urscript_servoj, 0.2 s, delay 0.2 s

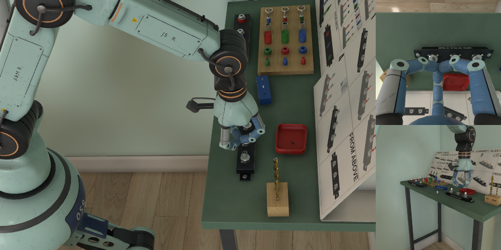R joints -3 17 100 0 52 -55, 467 27 66, 1 1 -100, 53 85 1, 1, tips 0 -9 132, 7 5 132, -8 3 132. Torso joints 191. Camera 552 -797 958, -16 70 -70, 99 8 -15
servoj([-0.0532, 0.2995, 1.7473, -0.0042, 0.9027, -0.9550])
rq_move(253)
set_thumb([0.000, -0.009, 0.132])
set_index([0.007, 0.005, 0.132])
set_middle([-0.008, 0.003, 0.132])
set_torso([0.191])

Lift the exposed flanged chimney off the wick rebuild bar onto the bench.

servoj([0.1077, 0.2683, 1.8320, 0.0328, 0.8535, -1.1369])
rq_move(255)
set_thumb([0.000, 0.004, 0.122])
set_index([-0.008, -0.008, 0.117])
set_middle([0.010, -0.004, 0.117])
